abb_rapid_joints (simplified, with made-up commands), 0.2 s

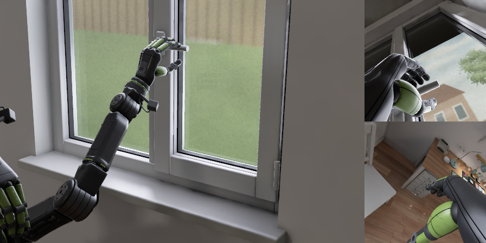R joints 149 5 -103 30 -69 104 -155, 477 -106 1379, 0 0 -100, 100 0 0, 96, tips 15 -12 123, 21 106 124, 4 106 125, -13 107 122, -28 104 102. L joints 121 -2 49 76 -9 -16 -98, 353 594 1601, 22 96 17, 0 18 -98, 36, tips 15 -22 125, 21 -72 125, 4 -73 126, -13 -73 122, -27 -75 109. Torso joints 326. Camera 1318 -671 1835, -58 77 -27, 80 60 1
T_ROB_R: MoveAbsJ [149.3,4.6,-103.4,29.6,-69.0,103.8,-155.0], v10, fine, tool0;
T_ROB_R: g_MoveTo 96.0;
T_ROB_R: Set_thumb [14.9,-12.0,123.1];
T_ROB_R: Set_index [21.1,105.6,124.2];
T_ROB_R: Set_middle [3.9,106.3,125.3];
T_ROB_R: Set_ring [-12.6,106.7,121.6];
T_ROB_R: Set_little [-28.2,104.3,102.2];
T_ROB_L: MoveAbsJ [120.8,-2.5,48.6,76.4,-9.2,-16.2,-97.5], v10, fine, tool0;
T_ROB_L: g_MoveTo 35.5;
T_ROB_L: Set_thumb [14.8,-21.9,124.6];
T_ROB_L: Set_index [21.0,-72.0,125.2];
T_ROB_L: Set_middle [3.6,-72.8,126.1];
T_ROB_L: Set_ring [-13.0,-73.2,121.7];
T_ROB_L: Set_little [-27.2,-74.7,109.3];
Set_torso [326.0];

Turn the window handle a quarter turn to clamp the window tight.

T_ROB_R: MoveAbsJ [149.4,5.0,-103.4,30.3,-69.0,103.7,-154.7], v20, fine, tool0;
T_ROB_L: MoveAbsJ [122.8,-0.7,48.1,72.5,-12.6,-15.0,-94.0], v80, fine, tool0;
T_ROB_L: g_MoveTo 35.3;
T_ROB_L: Set_thumb [15.4,-22.0,124.2];
T_ROB_L: Set_middle [3.6,-72.3,125.1];
T_ROB_L: Set_ring [-12.7,-73.0,121.8];
T_ROB_L: Set_little [-27.1,-74.6,109.3];
Set_torso [326.8];
